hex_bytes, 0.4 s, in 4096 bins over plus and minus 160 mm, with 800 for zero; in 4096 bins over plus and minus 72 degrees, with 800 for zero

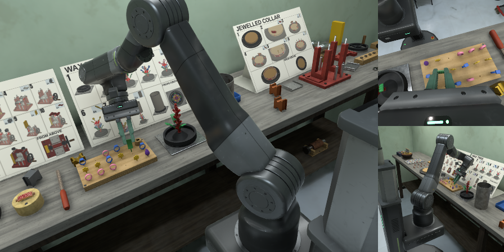R -248 511 738, 17 82 -54, -95 -1 -31, 15. Base. Camera 584, -6 54 84, 99 10 0

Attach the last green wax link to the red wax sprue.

96F7D26226AB797A1BFFF800800800
